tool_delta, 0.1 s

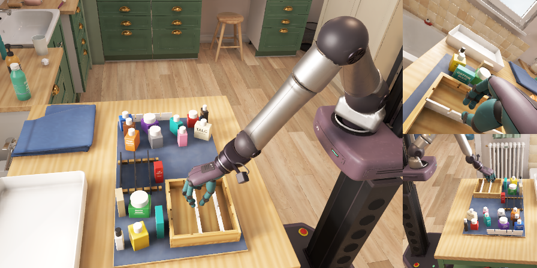R 34 781 653, -8 99 -12, -99 -9 -6, 10, tips 15 34 124, 23 59 125, 6 59 125, -10 41 66, -22 39 58. Base. Camera 872, 4 63 78, 100 -6 0

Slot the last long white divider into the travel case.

R458515471500498515499t500500500i500499500m500500500r500500499l500500501 B500500500
